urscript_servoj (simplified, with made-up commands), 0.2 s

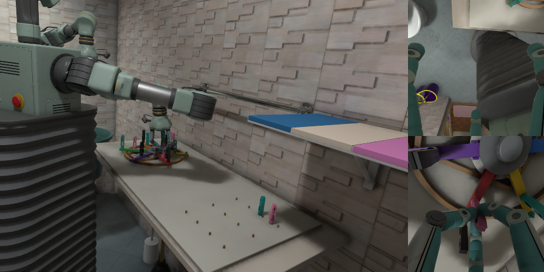R joints 66 68 -74 135 -146 113 -112, 364 -322 918, 12 -8 -99, 76 -64 14, 6, tips 0 -6 143, 12 5 145, -13 8 145. L joints 107 20 -69 120 -110 131 -31, 325 55 1166, 0 0 -100, 0 -100 0, 142, tips 0 82 147, 71 -41 147, -71 -41 147. Torso joints 385. Base. Camera -641 -867 1279, 91 33 -25, 36 -93 10
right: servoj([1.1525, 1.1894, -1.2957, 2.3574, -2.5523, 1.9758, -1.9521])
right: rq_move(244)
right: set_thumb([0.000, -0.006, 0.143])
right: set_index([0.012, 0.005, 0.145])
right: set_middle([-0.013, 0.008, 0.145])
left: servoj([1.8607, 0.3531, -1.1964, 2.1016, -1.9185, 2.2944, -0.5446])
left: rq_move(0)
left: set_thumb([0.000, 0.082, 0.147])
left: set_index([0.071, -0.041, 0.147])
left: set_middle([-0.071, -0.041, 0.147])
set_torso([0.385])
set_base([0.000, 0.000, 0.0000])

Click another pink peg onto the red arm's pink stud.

right: servoj([1.1453, 1.1890, -1.2989, 2.3507, -2.5491, 1.9680, -1.9532])
right: rq_move(238)
right: set_thumb([0.000, -0.009, 0.144])
right: set_index([0.014, 0.007, 0.145])
right: set_middle([-0.014, 0.009, 0.145])
left: servoj([1.8623, 0.3524, -1.1959, 2.1005, -1.9177, 2.2953, -0.5448])
set_base([0.000, 0.000, 0.0002])
